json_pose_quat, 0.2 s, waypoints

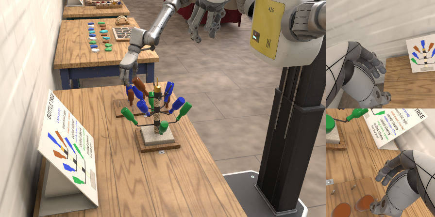R 646 -309 918, -1 0 -100, 71 70 -1, 44, tips 14 20 134, 26 80 135, 7 81 136, -11 43 71. L 528 382 1346, 7 -16 -99, -91 -42 0, 39, tips 14 -23 134, 26 -78 136, 7 -78 136, -11 -43 71. Base. Camera 825 1168 1577, -20 -85 -48, -97 22 1
{"right": {"position": [0.646, -0.309, 0.918], "rotation": [0.004, -0.385, -0.923, 0.003], "gripper": 0.044, "thumb": [0.014, 0.020, 0.134], "index": [0.026, 0.080, 0.135], "middle": [0.007, 0.081, 0.136], "ring": [-0.011, 0.043, 0.071]}, "left": {"position": [0.528, 0.382, 1.346], "rotation": [0.046, 0.840, -0.535, 0.073], "gripper": 0.039, "thumb": [0.014, -0.023, 0.134], "index": [0.026, -0.078, 0.136], "middle": [0.007, -0.078, 0.136], "ring": [-0.011, -0.043, 0.071]}, "base": [0.000, 0.000, 0.000]}

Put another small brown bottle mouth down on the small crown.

{"right": {"position": [0.644, -0.318, 0.912], "rotation": [0.000, -0.380, -0.925, -0.001], "thumb": [0.013, 0.020, 0.134], "ring": [-0.011, 0.044, 0.070]}, "left": {"ring": [-0.011, -0.044, 0.071]}}
